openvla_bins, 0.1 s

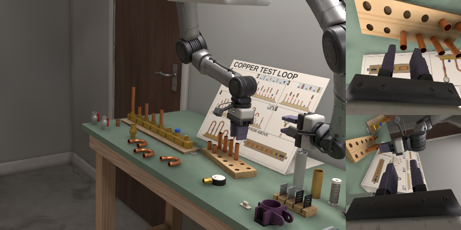R 338 28 1310, -57 -23 79, 4 -97 -26, 27. L 231 70 1577, -5 96 26, -37 -26 89, 30. Base. Camera 586, 5 -96 -26

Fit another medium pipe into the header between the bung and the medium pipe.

128 128 128 128 128 128 72 128 132 129 128 128 128 81 128 128 128
